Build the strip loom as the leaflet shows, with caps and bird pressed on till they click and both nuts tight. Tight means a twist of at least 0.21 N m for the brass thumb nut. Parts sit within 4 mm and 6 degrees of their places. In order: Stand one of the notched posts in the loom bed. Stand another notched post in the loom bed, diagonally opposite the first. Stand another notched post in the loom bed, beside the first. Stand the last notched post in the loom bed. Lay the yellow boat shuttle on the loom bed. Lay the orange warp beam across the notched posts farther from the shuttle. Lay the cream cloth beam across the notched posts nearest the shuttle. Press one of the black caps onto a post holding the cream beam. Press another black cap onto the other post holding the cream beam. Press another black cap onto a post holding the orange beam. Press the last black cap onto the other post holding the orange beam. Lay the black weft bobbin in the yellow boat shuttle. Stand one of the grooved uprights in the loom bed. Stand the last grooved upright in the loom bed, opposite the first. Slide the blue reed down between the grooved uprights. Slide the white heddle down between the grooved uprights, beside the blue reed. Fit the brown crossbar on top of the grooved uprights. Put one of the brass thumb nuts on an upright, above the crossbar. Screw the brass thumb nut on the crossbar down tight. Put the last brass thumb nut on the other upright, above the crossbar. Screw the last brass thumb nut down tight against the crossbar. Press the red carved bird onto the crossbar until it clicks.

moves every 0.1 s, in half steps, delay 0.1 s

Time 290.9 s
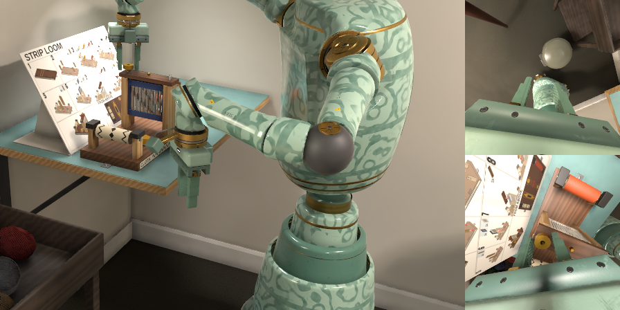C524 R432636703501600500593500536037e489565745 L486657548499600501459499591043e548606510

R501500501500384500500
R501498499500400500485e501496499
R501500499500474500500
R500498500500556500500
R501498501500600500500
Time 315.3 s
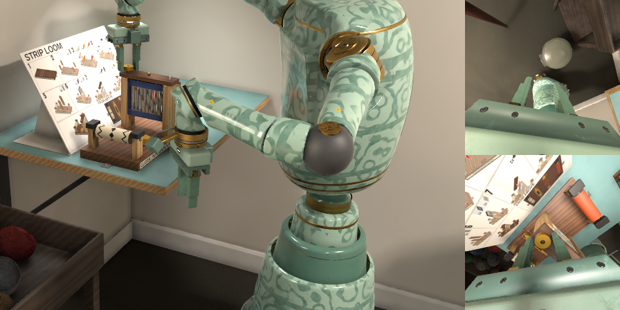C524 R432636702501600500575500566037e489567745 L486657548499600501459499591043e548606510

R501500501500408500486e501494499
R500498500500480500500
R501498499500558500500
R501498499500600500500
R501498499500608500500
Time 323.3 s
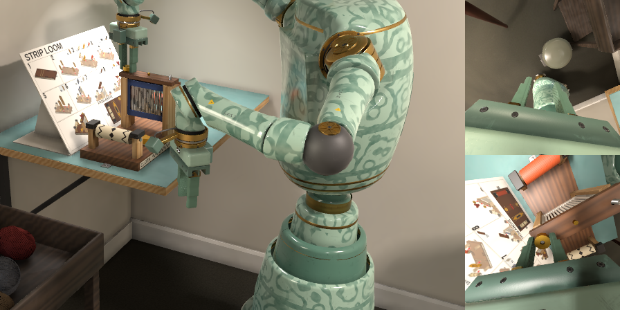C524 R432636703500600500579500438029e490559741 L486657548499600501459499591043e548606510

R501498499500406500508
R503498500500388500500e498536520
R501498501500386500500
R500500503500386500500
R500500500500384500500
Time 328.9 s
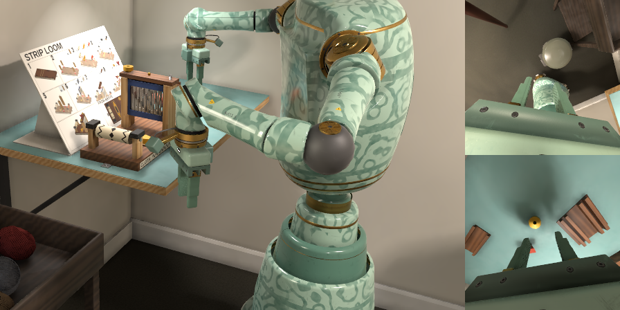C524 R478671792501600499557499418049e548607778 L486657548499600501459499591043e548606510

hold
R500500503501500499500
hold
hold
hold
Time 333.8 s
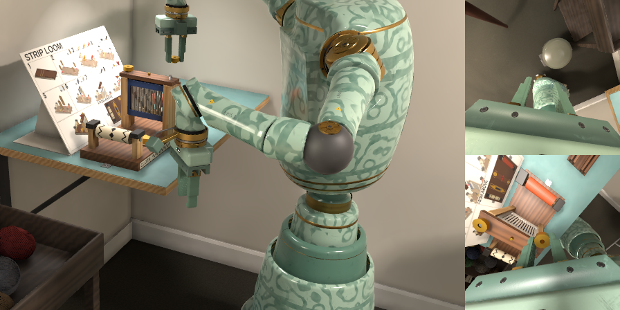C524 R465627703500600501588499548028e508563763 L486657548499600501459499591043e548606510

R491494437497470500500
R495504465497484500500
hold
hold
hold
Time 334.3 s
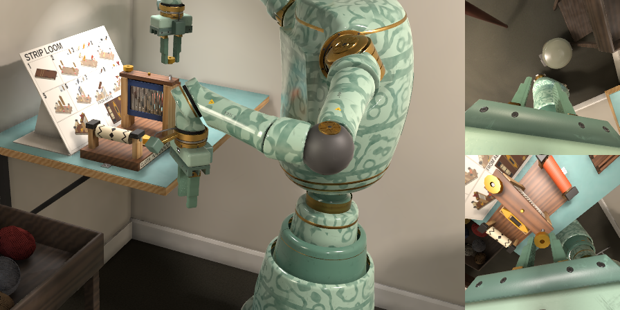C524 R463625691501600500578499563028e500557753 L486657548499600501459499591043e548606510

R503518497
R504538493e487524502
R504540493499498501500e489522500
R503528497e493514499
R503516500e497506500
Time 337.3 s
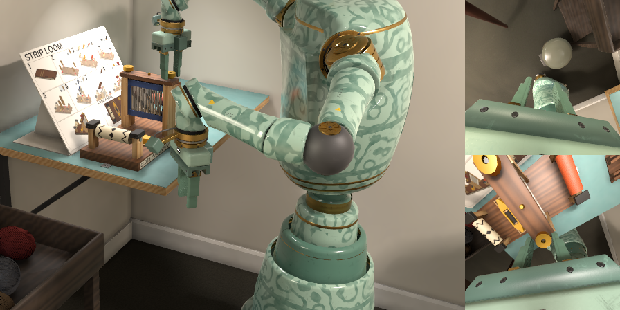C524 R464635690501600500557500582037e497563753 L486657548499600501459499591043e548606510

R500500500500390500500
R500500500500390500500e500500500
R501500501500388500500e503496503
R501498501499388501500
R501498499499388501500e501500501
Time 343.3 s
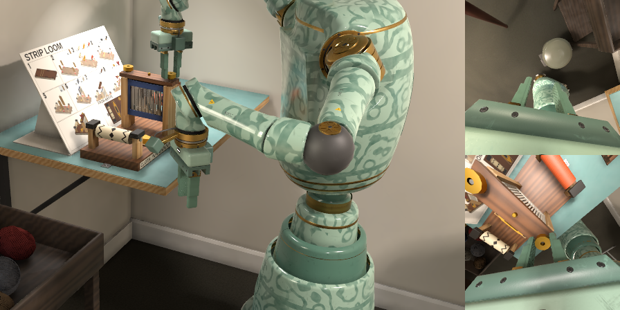C524 R464635690500600500586500551028e499549746 L486657548499600501459499591043e548606510

R503502500500610500500e499502499
R501502499499612499500e499500499
R501502499499612499500e499500499
R501502499499610499500e497504500
R501502499499596499510e497506503
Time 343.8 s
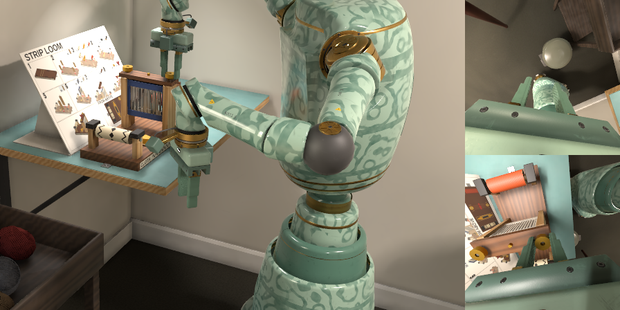C524 R464635690500600500589500455028e499548746 L486657548499600501459499591043e548606510

R501500499499522499509
R503500500500440500500e493534519
R501500501500398500500
R501500501500388500500
R500498500500388500500
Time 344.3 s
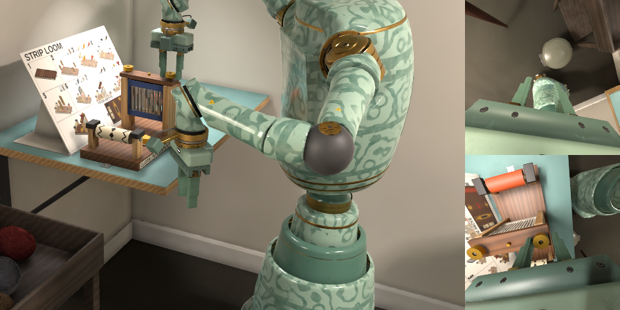C524 R464636690500600499597499475037e498554749 L486657548499600501459499591043e548606510

R500498500500388500500e493534513
R500498500501388501500
R499500501501388501500
R500500500500388500500e496532513
R501500499500388500500
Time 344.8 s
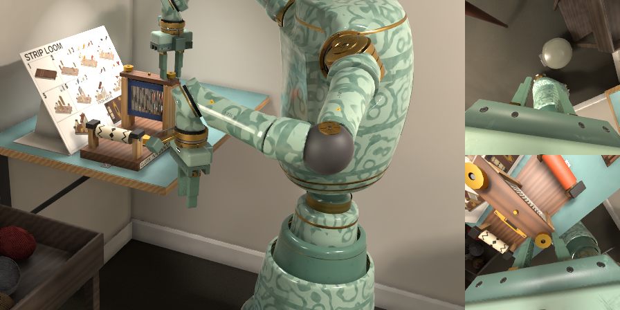C524 R464636690500600500572500569037e497561752 L486657548499600501459499591043e548606510

R501500501500390500500e500510506
R501498501500388500500
R501498499500390500500e500500500
R500500500500390500500e500500500
R500500500500388500500e500500500
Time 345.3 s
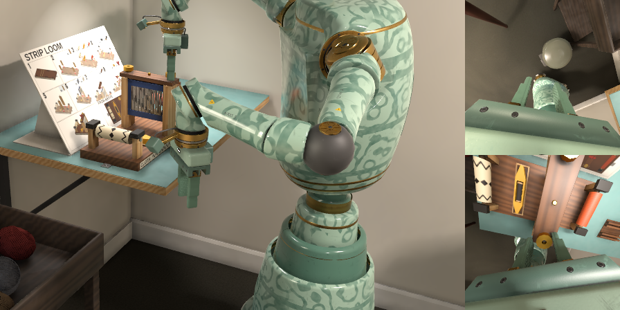C524 R464636690500600500480500598037e496565753 L486657548499600501459499591043e548606510

R501498501500388500500e503496503
R503500500500388500500
R500500500500404500487
R500500500500478500500
R500498500500560500500
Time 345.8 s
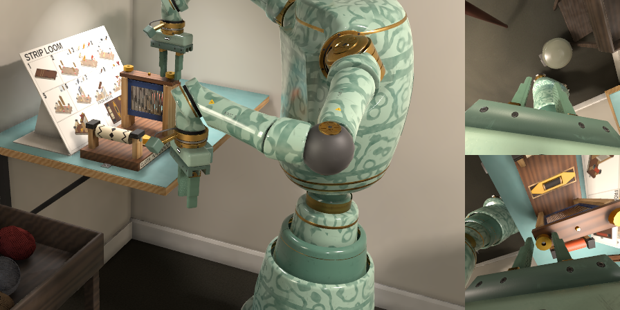C524 R464636690501600500411500545029e496566754 L486657548499600501459499591043e548606510

R503498500500604500500
R503498500500612500500e504476493
R504498498500612500500
R504498498500612500500
R504498498500612500500
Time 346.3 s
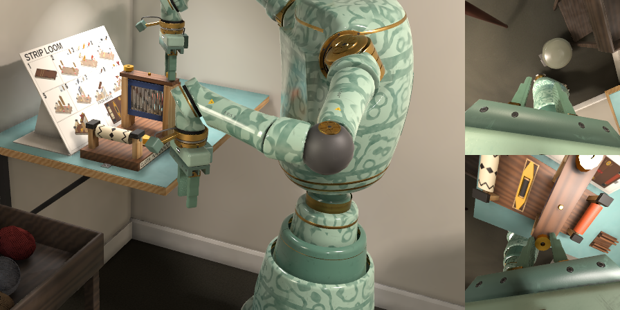C524 R464636690500600500481500598029e497560752 L486657548499600501459499591043e548606510

R504500498499610499500e505472489
R504500498499612499500
R504500498499614499500
R501500499500612500500e507464479
R501500499500610500500e504482490
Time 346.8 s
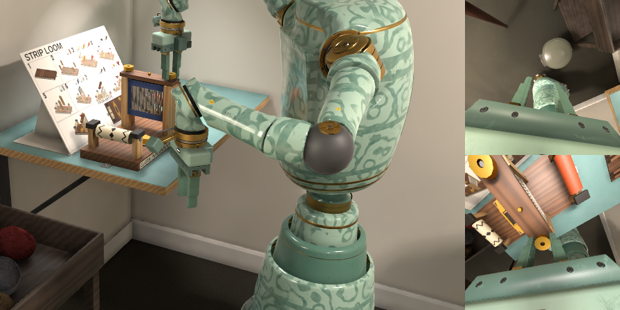C524 R464636690500600499574500568028e498551747 L486657548499600501459499591043e548606510

R501500499500612500500e500496497
R503500500500610500500e500500500
R503500500500612500500e500500500
R503500500499612499500e500502500
R503500500499612499500e499502501
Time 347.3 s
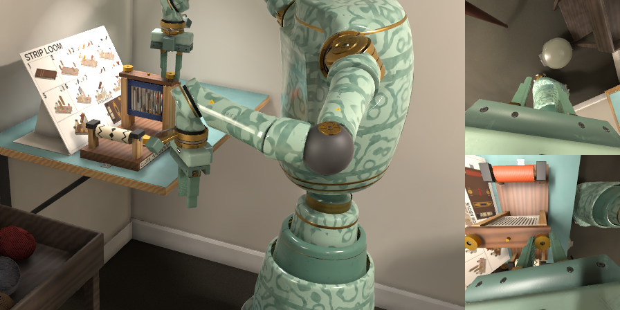C524 R464636690499600500597501474028e499549746 L486657548499600501459499591043e548606510

R503500500499604499500e498498496
R501500499499568499500
hold
hold
R503500500499500499500
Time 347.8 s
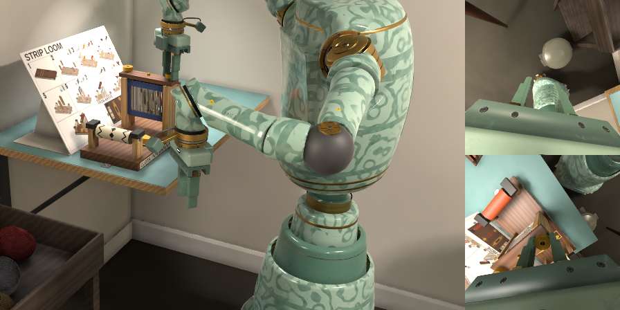C524 R464636690499600500565500424028e499548745 L486657548499600501459499591043e548606510

R503500500499492499510
R503500500500456497509
R501500499500414497500e492534520
R500498500500392500500
R499498501499390501500
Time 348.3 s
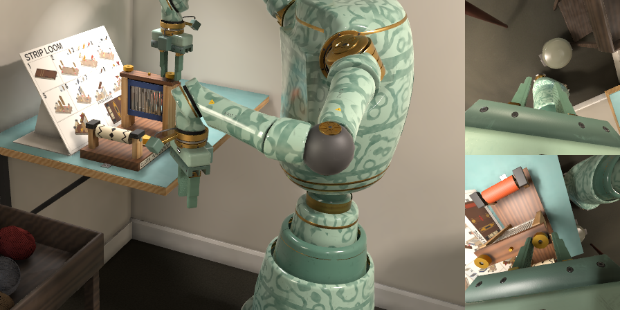C524 R464636690501600500590499456037e498551747 L486657548499600501459499591043e548606510

R500500500500390500500e495536520
R500500500500390500500
R500500500500388500500
R501498501500390500500
R501498501501388501500e496532513
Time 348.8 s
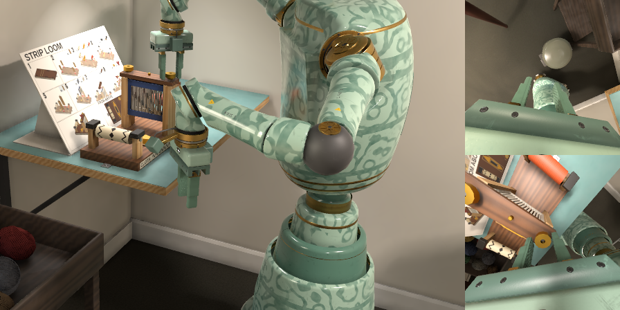C524 R464636690501600500585500553037e497560751 L486657548499600501459499591043e548606510

R500500500500388500500
R500500500500388500500e497514503
R500500500500390500500
R503498500499388501500e503500503
R501498501500390500500
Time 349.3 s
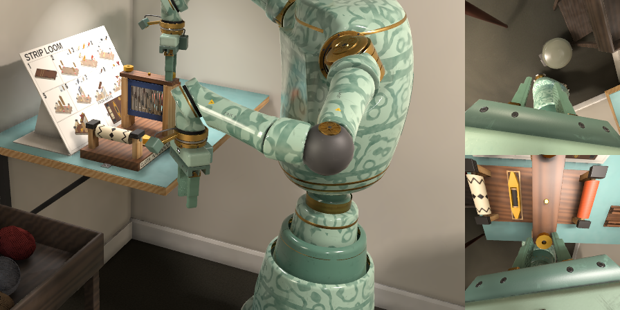C524 R464636690501600500500500600037e496565753 L486657548499600501459499591043e548606510

R501500501500390500500e500500500
R500500500500388500500e500496497
R500500500500388500500
R501498499500404500487
R501498501500478500500
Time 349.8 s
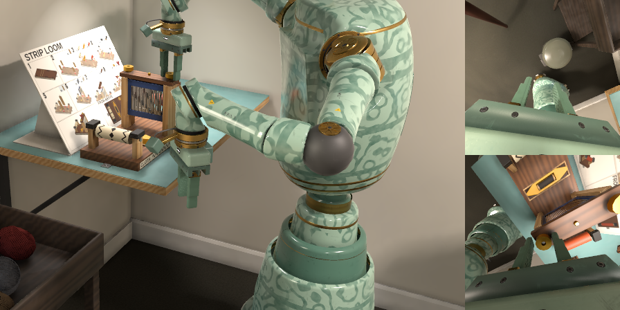C524 R464636690501600500416500554037e496565753 L486657548499600501459499591043e548606510

R501500501500560500500
R501500499500602500500
R503500500500610500500
R504500498500612500500e503474489
R504500498499612499500
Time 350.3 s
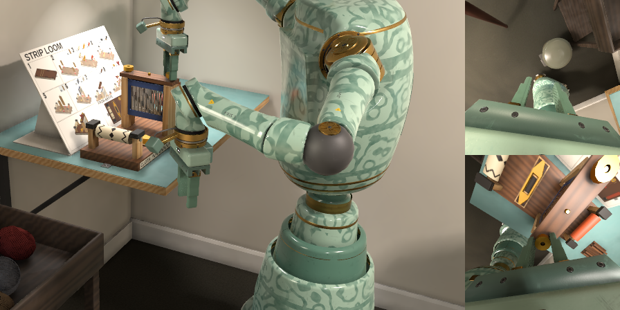C524 R464636690500600500462500592029e497561752 L486657548499600501459499591043e548606510

R504500498499612499500
R503500497499612499500
R503500497500612500500e502472483
R503502497500612500500
R504502498499612499500
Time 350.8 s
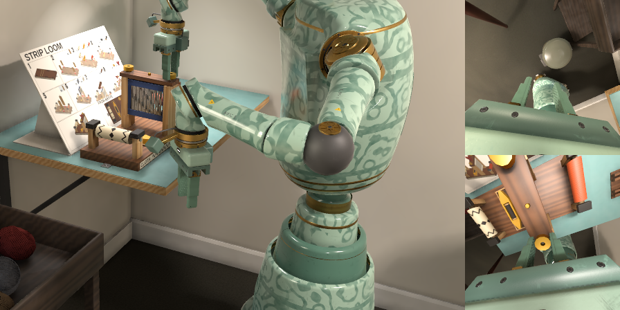C524 R464636690500600500558500582029e498553748 L486657548499600501459499591043e548606510

R503502500499614499500e504480487
R503502500500612500500e501496499
R503502500500612500500e499504501
R501502499499614499500e499500499
R501502499499612499500e499500499
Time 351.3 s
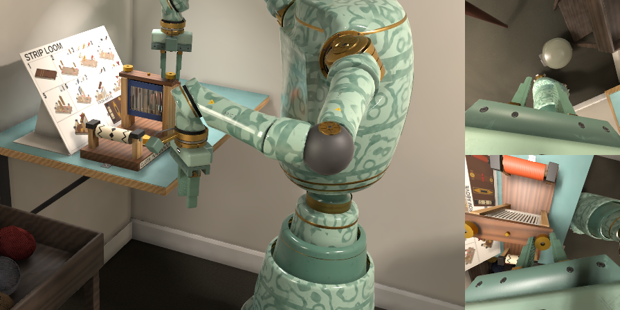C524 R464636690500600500600500494029e499549746 L486657548499600501459499591043e548606510

R503502497499612499500e497504500
R503502500499598499510e497508503
R503502500499522499508
R501500499499440499500e493530516
R500498500500398500500
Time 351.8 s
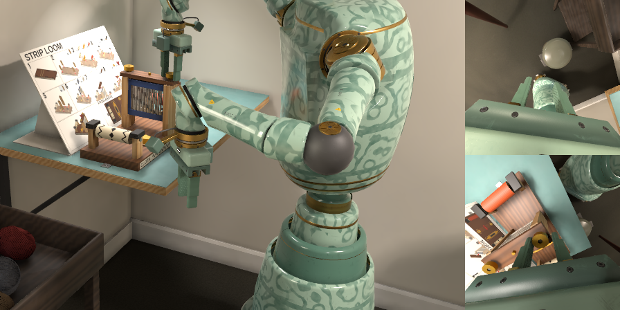C524 R464636690500600500580500439037e499550746 L486657548499600501459499591043e548606510

R500500500500388500500e492538517
R501500501500388500500
R500500500500388500500e495536517
R500498500501388501500
R500500500501388501500
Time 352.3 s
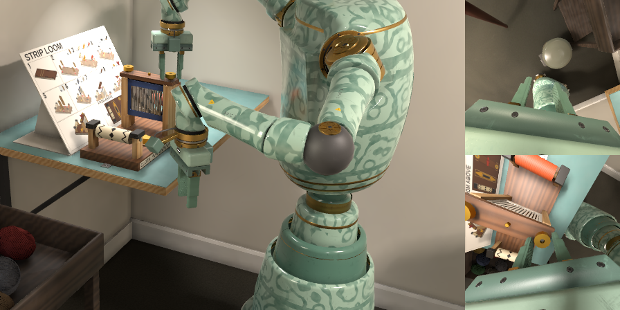C524 R464636690501600499594500535037e497559751 L486657548499600501459499591043e548606510

R501500501500390500500e497528511
R501500501500390500500
R500498500500390500500e499510504
R501498499500390500500e500498500
R501498499500388500500
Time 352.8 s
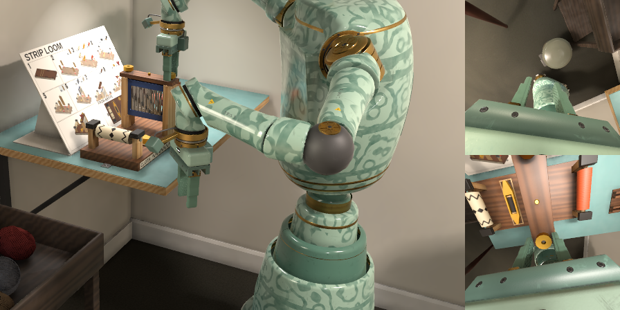C524 R464636690500600500520500598037e496565753 L486656548499600501459499591043e548606510

R503500500500388500500e500502500
R500500500500390500500
R500500500500388500500e500494497
R500498500500388500500
R501498501500404500488
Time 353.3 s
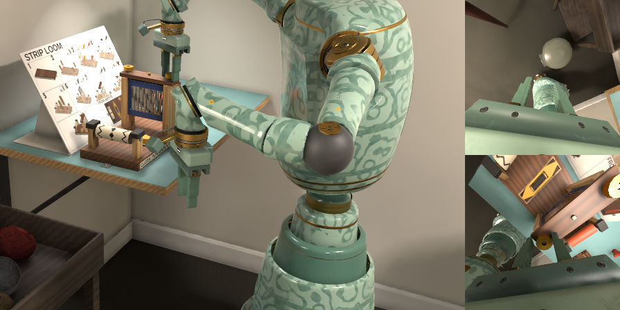C524 R464636690501600500428500569037e496565753 L486657548499600501459499591043e548606510

R501500501500478500500
R501500501500560500500
R501500499500604500500e503480494
R503500500500612500500
R503500500500612500500
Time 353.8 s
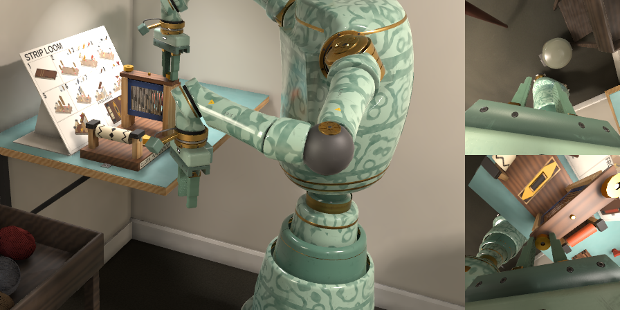C524 R464636690500600500444500583028e496563753 L486657548499600501459499591043e548606510

R504500498500612500500
R504500498499614499500e504472487
R504500498499614499500
R503500497499612499500
R503500497500612500500
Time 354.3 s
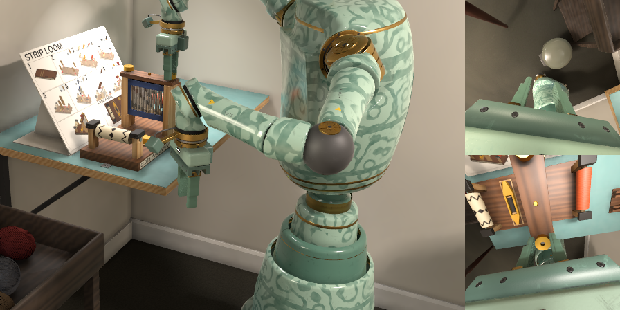C524 R464636690500600500540500592028e498555749 L486657548499600501459499591043e548606510

R503500497500614500500e505468480
R504500498500612500500e503484489
R503500500499614499500e501496499
R503500500499612499500e498498496
R503500500499610499500e500500500
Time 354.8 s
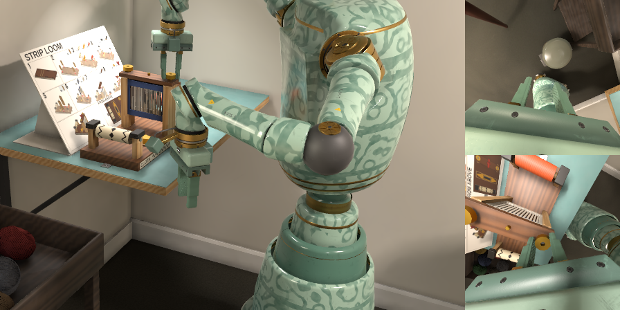C524 R464636690500600500599500514028e499549746 L486657548499600501459499591043e548606510

R503500497500612500500e497504500
R503500497499614499500e497504500
R501500499499604499500e500496497
R503500500499568499500
R503500500499526499500
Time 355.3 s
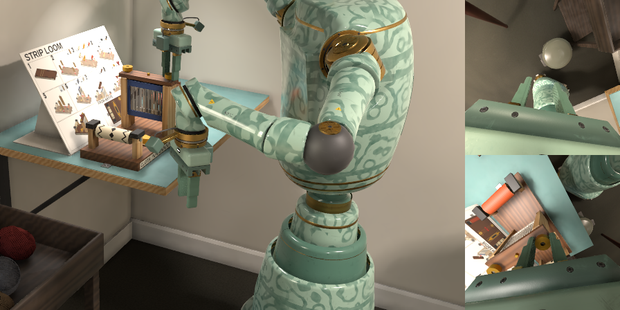C524 R464636690500600500568500427028e499548745 L486657548499600501459499591043e548606510

hold
hold
R501500499499454499510
R501500499500410500509
R500500500500390500500e494540524
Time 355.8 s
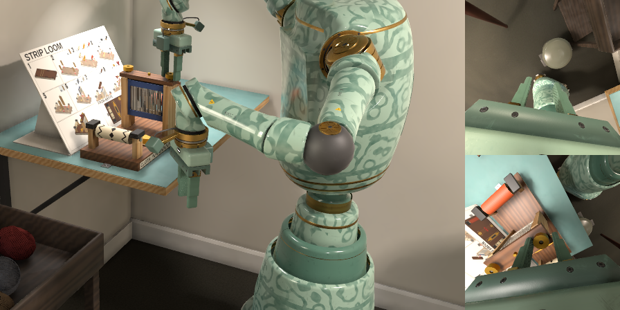C524 R464636690500600500579500439038e499549746 L486657548499600501459499591043e548606510

R500498500500388500500
R499500501500388500500
R500500500500390500500e495534517
R501500501500390500500
R501498501500388500500
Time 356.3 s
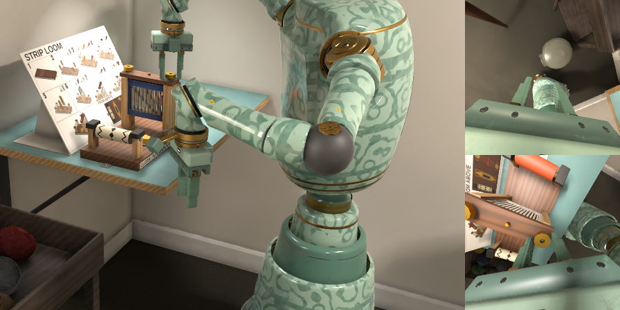C524 R464636690501600499594500535037e497558751 L486657548499600501459499591043e548606510

R500498500501388501500e495528509
R500500500501390501500
R501500501500390500500e499512504
R501500501500388500500
R500498500500390500500e500506503
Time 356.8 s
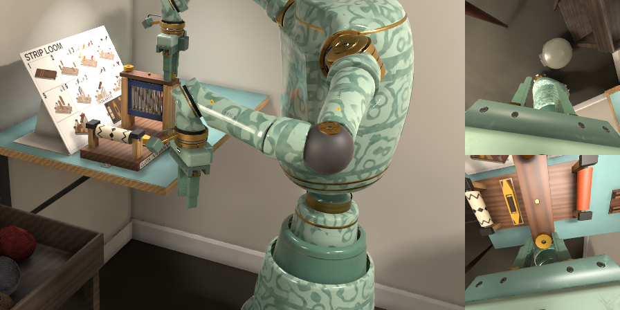C524 R464636690500600500520500598037e496564753 L486657548499600501459499591043e548606510

R500500500500390500500e499504499
R500500500500388500500e501498501
R503498500500390500500e501494499
R503498500500390500500
R500500500500404500487
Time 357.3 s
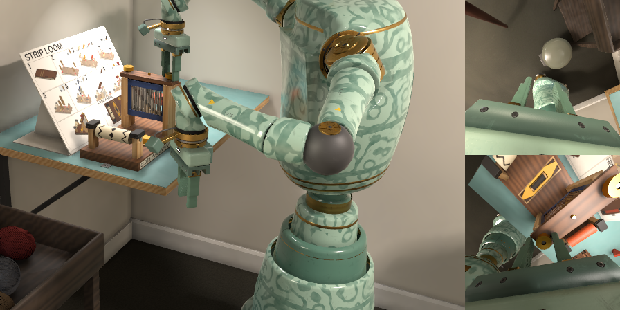C524 R464636690500600500428500570037e496565753 L486657548499600501459499591043e548606510

R500500500500478500500
R501500499500560500500
R501500499500602500500
R503500500500612500500
R503500500500614500500e506474494
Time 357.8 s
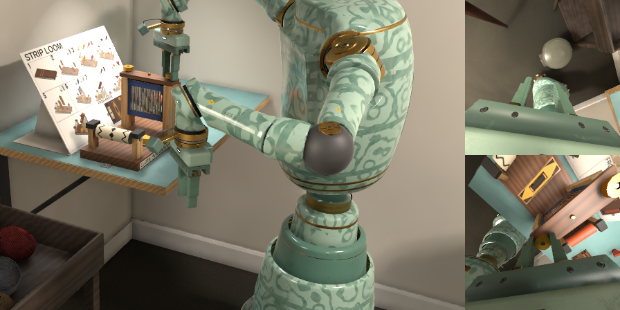C524 R464636690500600500444500583029e497562752 L486657548499600501459499591043e548606510

R504500498499612499500
R504500498499612499500
R504500498499612499500
R504500498500612500500
R503500497500612500500e504468479
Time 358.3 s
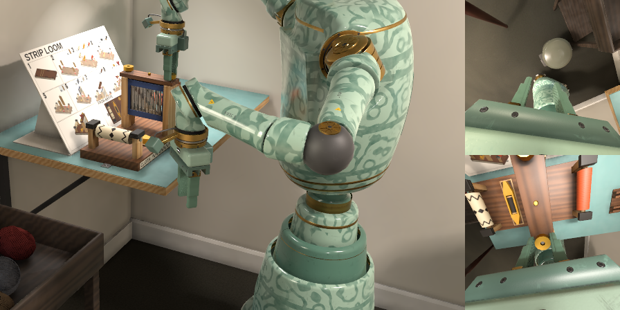C524 R464636690500600500540500592029e498554749 L486657548499600501459499591043e548606510

R503500497499614499500e502478486
R504500498499614499500e501490493
R503500500499616499500e501496499
R503500500499612499500e500502500
R501500499499612499500e498496493
